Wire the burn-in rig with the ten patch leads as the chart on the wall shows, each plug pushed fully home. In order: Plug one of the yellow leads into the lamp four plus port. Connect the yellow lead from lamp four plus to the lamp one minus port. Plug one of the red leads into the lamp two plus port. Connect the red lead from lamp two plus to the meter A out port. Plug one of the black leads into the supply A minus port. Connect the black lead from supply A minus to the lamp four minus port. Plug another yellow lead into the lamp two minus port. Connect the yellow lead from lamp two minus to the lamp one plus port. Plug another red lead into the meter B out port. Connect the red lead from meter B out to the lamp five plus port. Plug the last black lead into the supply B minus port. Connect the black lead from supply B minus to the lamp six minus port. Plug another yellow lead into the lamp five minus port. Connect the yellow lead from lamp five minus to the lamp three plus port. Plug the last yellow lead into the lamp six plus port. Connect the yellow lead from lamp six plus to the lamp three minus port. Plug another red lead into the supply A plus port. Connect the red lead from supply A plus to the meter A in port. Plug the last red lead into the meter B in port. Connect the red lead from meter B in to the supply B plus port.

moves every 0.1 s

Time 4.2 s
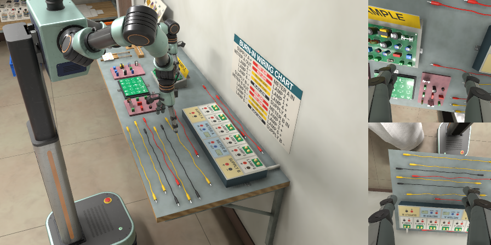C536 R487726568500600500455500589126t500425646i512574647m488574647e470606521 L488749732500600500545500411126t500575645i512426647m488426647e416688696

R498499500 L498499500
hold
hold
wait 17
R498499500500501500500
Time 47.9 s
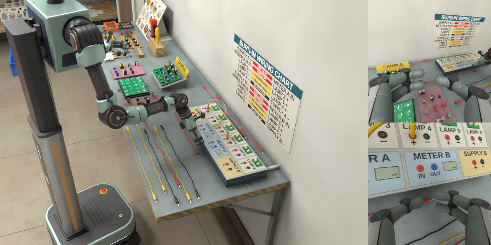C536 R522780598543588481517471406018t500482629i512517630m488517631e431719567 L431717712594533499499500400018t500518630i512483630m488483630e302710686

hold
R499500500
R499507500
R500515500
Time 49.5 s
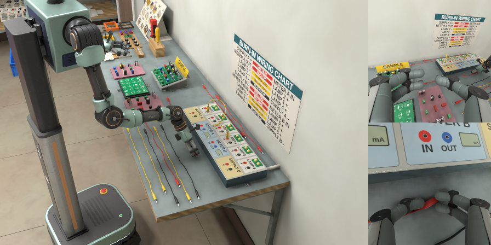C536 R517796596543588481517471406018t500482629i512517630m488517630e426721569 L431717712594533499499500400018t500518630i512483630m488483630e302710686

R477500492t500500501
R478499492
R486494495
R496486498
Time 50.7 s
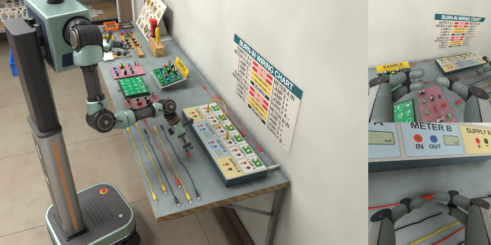C536 R509786594543588481517471406018t500482630i512517630m488517631e419720561 L431717712594533499499500400018t500518630i512483630m488483630e302710686

R499494500497496503500
R498489500492490507500
R499491501486482512500
R499498502482475517500
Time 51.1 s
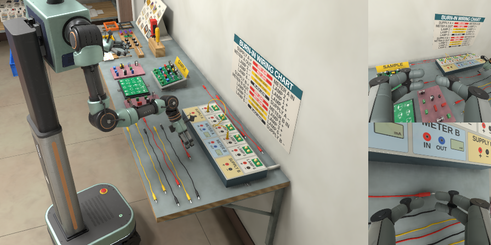C536 R509783594536590476538462416018t500482630i512517630m488517631e422720563 L431717712594533499499500400018t500518630i512483630m488483630e302710686

R499503502479472519500
R499504502478471520500
R498506502477470520500
R498506502478471520500
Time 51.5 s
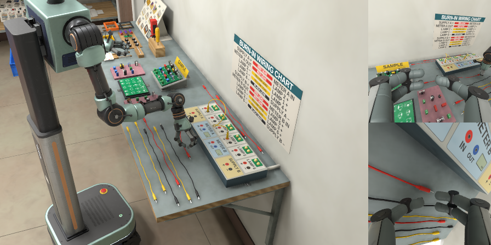C536 R509785594525589462574458448018t500482630i512517630m488517631e428721574 L431717712594533499499500400018t500518630i512483630m488483630e302710686

R498506502480473518500
R499506502482477515500
R498508501486482512500
R498508500491487508500
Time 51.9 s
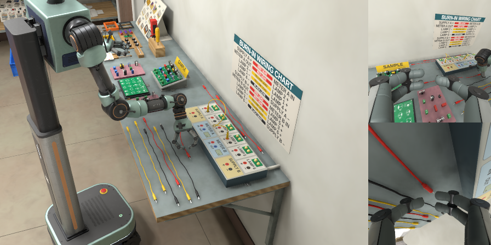C536 R508789595520582446595470490018t500482630i512517630m488517631e431721585 L431717712594533499499500400018t500518630i512483630m488483630e302710686

R499505500495493504500
hold
R499499499500500500500
hold
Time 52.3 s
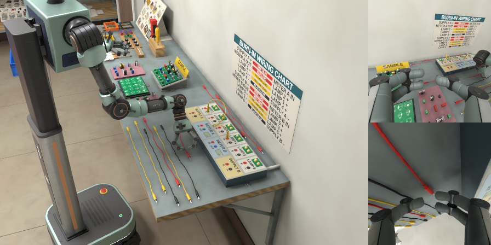C536 R508790595520581445596472494018t500482630i512517630m488517631e431721587 L431717712594533499499500400018t500518630i512483630m488483630e302710686

R499501499
R499508500
R498514500500499500500
R498515500
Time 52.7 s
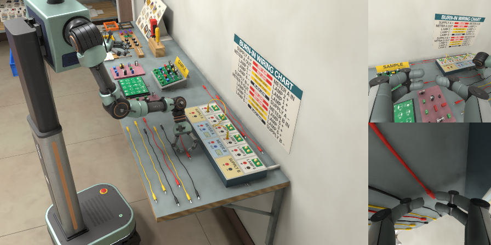C536 R507794595520581445596473495018t500482630i512517630m488517631e432721587 L431717712594533499499500400018t500518630i512483630m488483630e302710686

R499511499
R500507499
R500505500
hold
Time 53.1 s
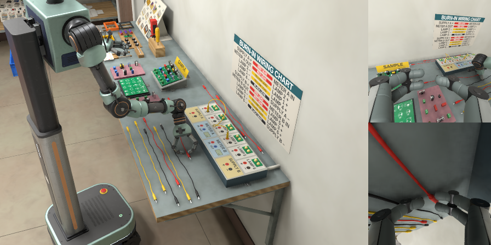C536 R507796595520581444596473495017t500482629i512517630m488517631e433721588 L430717712594533499499500400018t500518630i512483630m488483630e302710686

Rt500505500i500495500m500494499
hold
Ri500495500
Rt500504500i500495500m500495500
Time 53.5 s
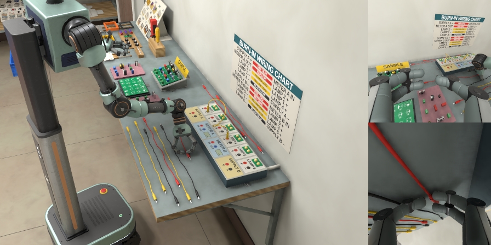C536 R507796595519581445596474495009t500486629i512512631m488511630e433721588 L430717712595533499499500400018t500518630i512483630m488483630e302710686

Rt500504500i500495500m500496500
Rt500504500i500495500m500495500
Rt500504500i500495500m500495500
Rt500504500i500495500
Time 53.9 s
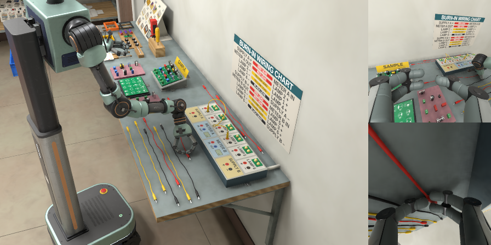C536 R508796595520581445596473495001t500489629i512508630m488506630e433721588 L431717712594533499499500400018t500518630i512483630m488483630e302710686

Rt500499500i500500501m500501500
Rt500505496i500497498m500497497
Rt500511492i500492496m500492495
Rt500515489i500488493m500489493
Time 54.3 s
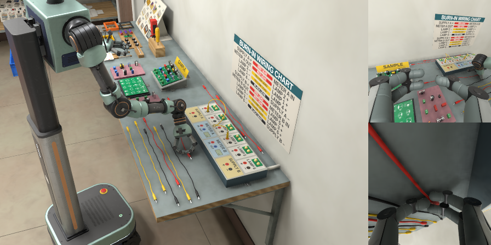C536 R508796595521581445596472495000t500493627i512507629m488501628e433721588 L431717712594533499499500400018t500518630i512483630m488483630e302710686

R498499499t500513491i500487493m500491494
R498494500t500512492i500487494m500492496
R498486499t500511493i500488495m500494497
R499479499t500508495i500491497m500496499
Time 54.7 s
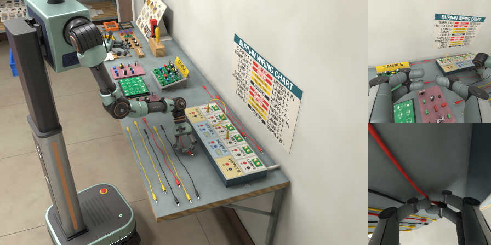C536 R507793595520581445596472495000t500494628i512506629m488499628e432721587 L431717712594533499499500400018t500518630i512483630m488483630e302710686

R499478499t500505497i500493498m500499500
R499480499
R500485499m500498499
hold
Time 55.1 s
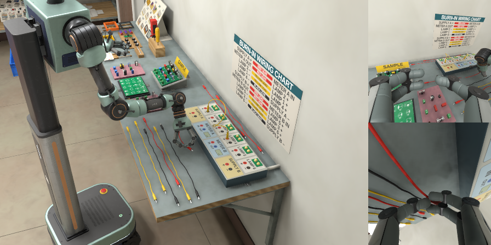C536 R507786595520581445596472495000t500493629i512506630m488500629e430721585 L431717712594533499499500400018t500518630i512483630m488483630e302710686

hold
R499499500
hold
R498493496500501500500
R496484490500502500500
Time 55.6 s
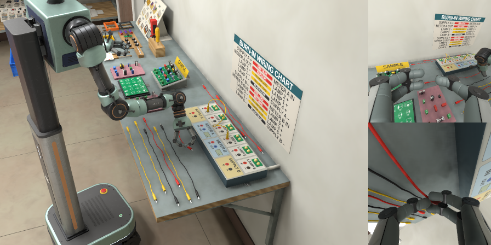C536 R507786595520581445596473495000t500493629i512506630m488500629e430721585 L431717712594533499499500400018t500518630i512483630m488483630e302710686

R492479479500503500500
R486480464500504500500
R481484452500504500500t500507495i500492496m500497498
R479488448500505500500
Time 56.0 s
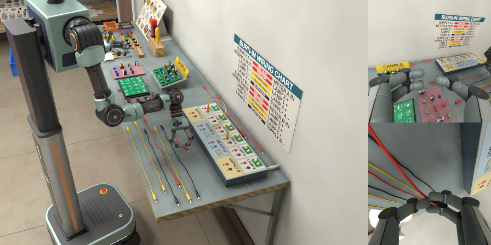C536 R502777581517581444596472490000t500493629i512506630m488500629e426721570 L431717712594533499498500400018t500518630i512483630m488483630e302710686

R479490446500505500500t500506496i500493497
R480490446500505500500
R483484451500505500500
R487473458501506500500
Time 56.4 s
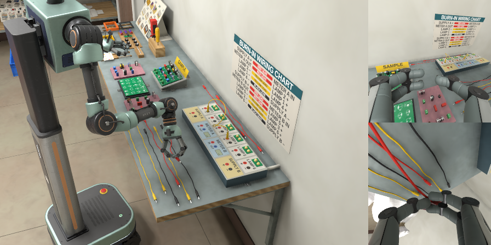C536 R493773559514581443594472483000t500493629i512506630m488500629e424713544 L431717712594533499498500400018t500518630i512483630m488483630e302710686

R496467481506504496500t500507495i500492496
R508470514515501490500t500509494i500491495m500495497
R515477540520500487500t500508495i500492496m500496498
R518483550521499488500t500509494i500491495m500495497
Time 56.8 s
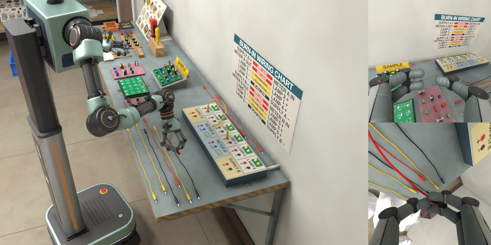C536 R496761562523588458590465475000t500493629i512506630m488500628e430699528 L431717711594533499499500400018t500518630i512483630m488483630e302710686

R519487552520498490500t500508495i500491496m500496498
R520488553520498491500t500507496i500493497m500497499
R520490552520498493500t500508495i500491496m500496498
R521491553520498494500i500492496
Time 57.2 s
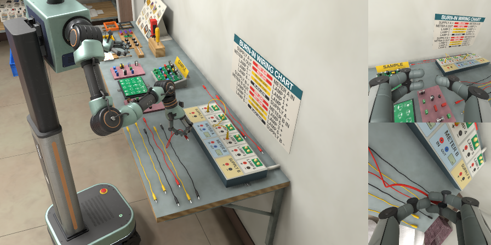C536 R505756585535592485586462466000t500493629i512506631m488500629e432703533 L431717712594533499499500400018t500518630i512483630m488483630e302710686

R521493551520498495500
R521493551521498496500t500507495m500497498
R521493551522498497500t500509494i500491495m500496497
R522494551523499499500t500510493i500490494m500495496
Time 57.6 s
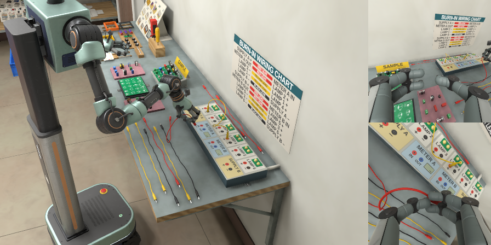C536 R514754607541591513585468458000t500493629i512506631m488499629e435710544 L431717712594533499499500400018t500518630i512483630m488483630e302710686

R523495551525501501500t500512492i500489494m500493496
R523496550526502503500t500513491i500487493m500492495
R524497549528504505500t500514489i500486492m500491494
R524499549529506507500t500515488i500485491
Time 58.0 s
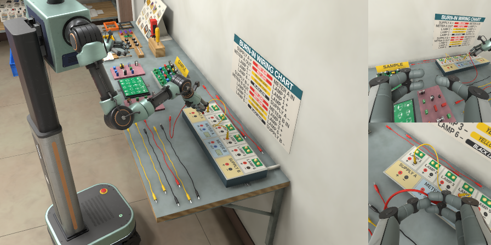C536 R525752629538581544584490447000t500494629i512506631m488498629e440713555 L431717712594533499499500400018t500518630i512483630m488483630e302710686

R524502546530508509500
R523506542531510511500
R521511537532513512500
R518517532531515512500
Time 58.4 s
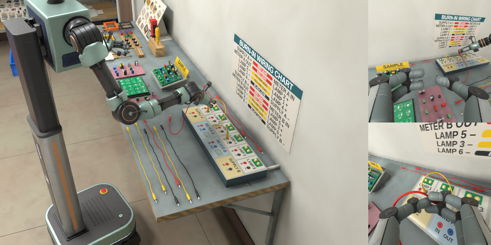C536 R535754648536561571574527439000t500494629i512506631m488498628e445715567 L431717712594533499499500400018t500518630i512483630m488483630e302710686

R514523524528515511500
R509529516524515510500
R505531509518513508500
R502529504513510506500
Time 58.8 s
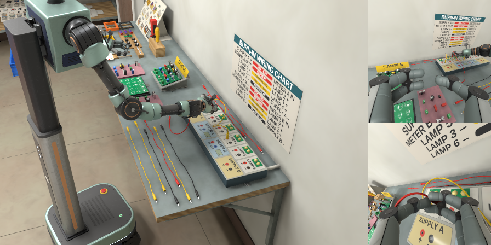C536 R540764657544540580556558441000t500494629i512506631m488498628e446716578 L431717712594533499499500400018t500518630i512483630m488483630e302710686

R500520500507506503500
R499509499t500512491i500488493m500494495
Rt500509494i500491496m500497498
Rt500507495i500492496m500498498
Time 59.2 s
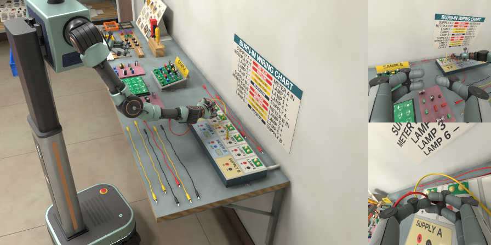C536 R541770657547536580551563442000t500493629i512506631m488498629e446716581 L431717712594533499499500400018t500518630i512483630m488483630e302710686

hold
Rm500497498
hold
hold
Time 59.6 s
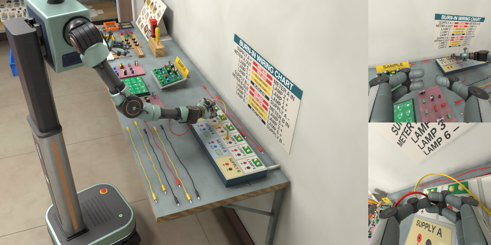C536 R540770657547536580551563442000t500493630i512506631m488499629e446716581 L431717712594533499499500400018t500518630i512483630m488483630e302710686

hold
R499501500
R499504500501500499500
R499505500
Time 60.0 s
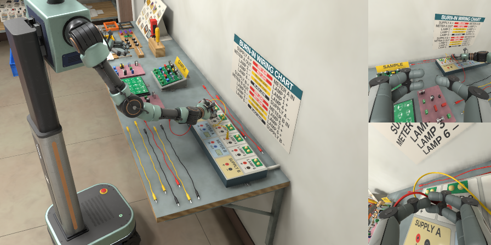C536 R540771657547535581552563442000t500493630i512506631m488499629e447716581 L431717712594533499499500400018t500518630i512483630m488483630e302710686

R499505500
R499505500
R499506499
R499506499
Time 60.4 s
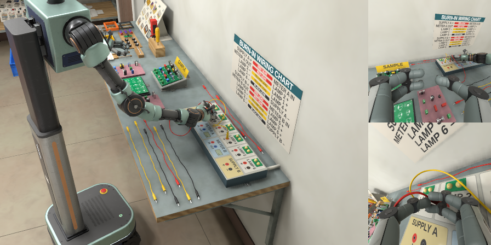C536 R540774657548535581552563442000t500493630i512506631m488499629e448715583 L431717712594533499499500400018t500518630i512483630m488483630e302710686

R499506500
hold
R499502499t500509494i500491495m500495497
Rt500511492i500490494m500494496
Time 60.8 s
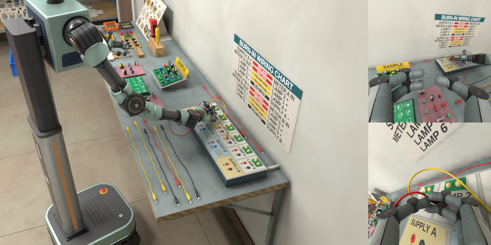C536 R540775657548535581552563442000t500493630i512506631m488499629e449715584 L431717712594533499499500400018t500518630i512483630m488483630e302710686

Rt500512491i500488493m500493495
R499502499499500501500t500514489i500487492m500492494
R498502499494500504500t500516488i500485491m500491493
R498503499488500507500
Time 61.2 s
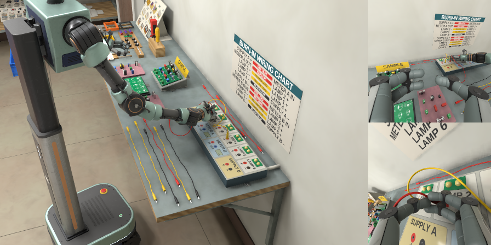C536 R540775657546541579550562439000t500493629i512505631m488498628e449715584 L431717712594533499499500400018t500518630i512483630m488483630e302710686

R499503498485500509500
R499504497485501509500m500492494
R500505496489501506500
R500507495
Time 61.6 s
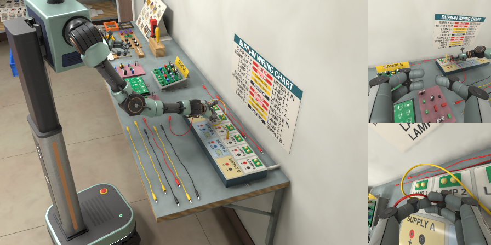C536 R541776657542557570544555429000t500493629i512505630m488498628e449715584 L431717712594533499499500400018t500518630i512483630m488483630e302710686

R499511495498500502500
R498513495
R498514495
R498515495
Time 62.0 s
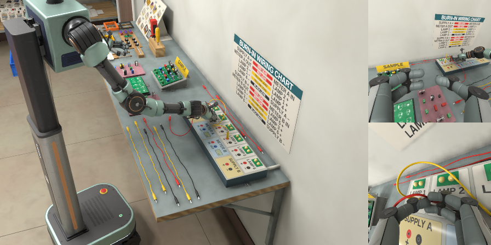C536 R541778656542558570543555429000t500493629i512505630m488497628e450714585 L430717712595533499499500400018t500518630i512483630m488483630e302710686

R498512496
hold
hold
R498505498499500501500
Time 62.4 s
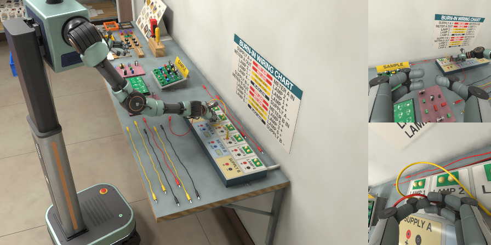C536 R541778656542557570544555429000t500492629i512504630m488497628e450714585 L430717712595533499499500400018t500518630i512483630m488483630e302710686

R498499499500500500500i500487492
R498498499t500510492i500492495m500499497
Rt500498498i500503499m500511501
Rt500490500i500511500m500515501
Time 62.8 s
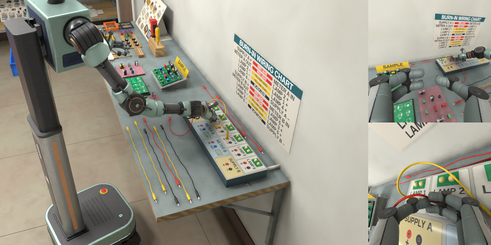C536 R541778656542557570543555429000t500492628i512507630m488502628e449715584 L431717712594533499499500400018t500518630i512483630m488483630e302710686

Rt500488501i500512501
Rt500489502i500512501m500512502
Rt500496500i500505500
Ri500501500
